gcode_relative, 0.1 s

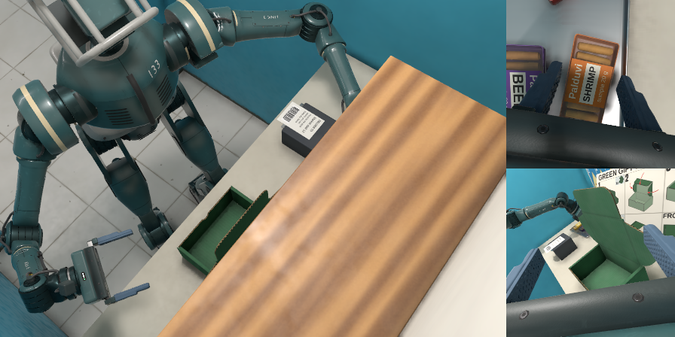R 471 -212 282, 24 97 -7, 94 -25 -23, 110. L 549 440 40, 42 5 -91, 11 -99 0, 61. Base. Camera 924 -143 1362, -40 21 -89, 58 82 -6

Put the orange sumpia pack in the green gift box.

T2 G91 G1 X0.4 Y0.1 Z-5.5
